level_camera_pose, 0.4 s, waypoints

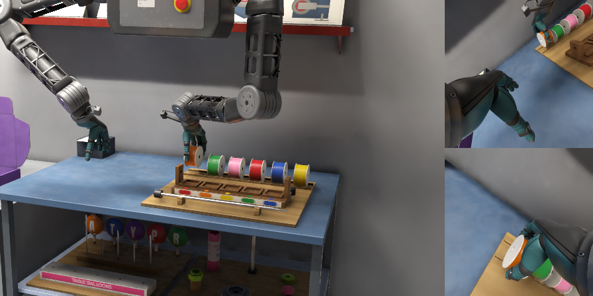R -96 455 1835, 0 100 0, 30 0 95, 74, tips 16 3 125, 21 92 126, 4 92 125, -13 92 121. L -389 410 1638, 0 100 1, -30 1 -95, 96, tips 15 12 123, 21 -106 124, 4 -106 125, -13 -107 122. Base. Camera 544, 1 23 97, 100 -3 0
R476614709500600500530500595074t500500500i500500500m500500500r500500500 L403603660500600501470501405096t500500500i500500500m500500500r500500500 B500500500

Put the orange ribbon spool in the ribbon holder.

R483608689500600500530500595059t499518500i500490501m500495500r500497500 L403603659
